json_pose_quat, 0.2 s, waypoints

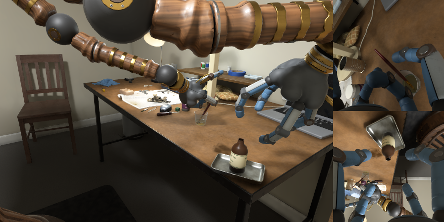R 709 -526 187, -1 51 -86, -72 59 36, 100, tips 0 -60 179, 60 0 179, 0 60 179, -60 0 179. L 910 -144 102, 86 0 -52, 0 -100 1, 36, tips 0 23 171, 145 0 158, 0 -33 174, 26 0 113. Camera 197 -811 398, 54 77 -34, 82 -57 2
{"right": {"position": [0.709, -0.526, 0.187], "rotation": [0.099, -0.380, 0.886, 0.247], "gripper": 0.100, "thumb": [0.000, -0.060, 0.179], "index": [0.060, 0.000, 0.179], "middle": [0.000, 0.060, 0.179], "ring": [-0.060, 0.000, 0.179]}, "left": {"position": [0.910, -0.144, 0.102], "rotation": [0.001, 0.870, 0.003, 0.492], "gripper": 0.036, "thumb": [0.000, 0.023, 0.171], "index": [0.145, 0.000, 0.158], "middle": [0.000, -0.033, 0.174], "ring": [0.026, 0.000, 0.113]}}

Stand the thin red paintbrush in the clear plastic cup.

{"right": {"position": [0.708, -0.526, 0.187], "gripper": 0.101, "thumb": [0.000, -0.060, 0.180], "index": [0.059, 0.000, 0.179]}, "left": {"position": [0.893, -0.143, 0.115], "gripper": 0.044, "thumb": [0.000, 0.027, 0.171], "index": [0.146, 0.000, 0.158], "middle": [0.000, -0.038, 0.176]}}
